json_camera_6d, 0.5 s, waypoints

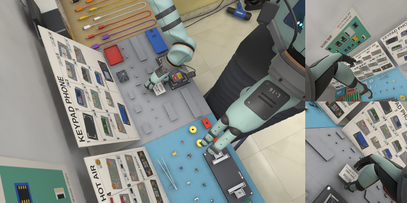R 22 -63 844, 1 34 94, -90 42 -14, 49, tips 13 8 105, 18 70 105, 3 70 105. L 123 36 343, 1 34 94, 71 -66 23, 81, tips 13 10 103, 18 -89 104, 3 -90 105. Base. Camera 799, -1 -34 -94
{"right": {"position": [0.022, -0.063, 0.844], "rotation": [0.438, 0.843, -0.313, -0.899, 0.415, -0.140], "gripper": 0.049, "thumb": [0.013, 0.008, 0.105], "index": [0.018, 0.070, 0.105], "middle": [0.003, 0.070, 0.105]}, "left": {"position": [0.123, 0.036, 0.343], "rotation": [-0.701, -0.668, 0.251, 0.713, -0.663, 0.228], "gripper": 0.081, "thumb": [0.013, 0.010, 0.103], "index": [0.018, -0.089, 0.104], "middle": [0.003, -0.090, 0.105]}, "base": [0.000, 0.000, 0.000]}

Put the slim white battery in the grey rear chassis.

{"right": {"position": [0.022, -0.059, 0.853], "rotation": [0.439, 0.842, -0.313, -0.898, 0.416, -0.141], "gripper": 0.049, "thumb": [0.013, 0.009, 0.105], "index": [0.018, 0.070, 0.105], "middle": [0.004, 0.070, 0.105]}, "left": {"position": [0.122, 0.036, 0.343], "rotation": [-0.701, -0.668, 0.251, 0.713, -0.663, 0.227], "gripper": 0.081, "thumb": [0.013, 0.010, 0.103], "index": [0.018, -0.089, 0.104], "middle": [0.003, -0.090, 0.105]}, "base": [0.000, 0.000, 0.000]}
